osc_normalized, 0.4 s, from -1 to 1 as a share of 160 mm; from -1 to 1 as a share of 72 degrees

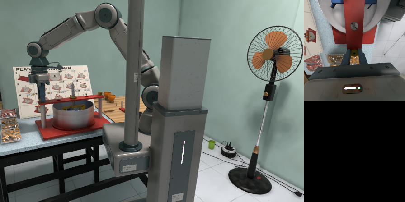R 314 478 169, -1 1 -100, -94 -34 0, 23. Base. Camera -785 361 489, 89 -36 -29, -35 -93 7

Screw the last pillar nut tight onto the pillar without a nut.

[-0.002, 0.003, 0.000, -0.001, -0.003, -0.002, 0.30, 0.000, 0.000, 0.000]
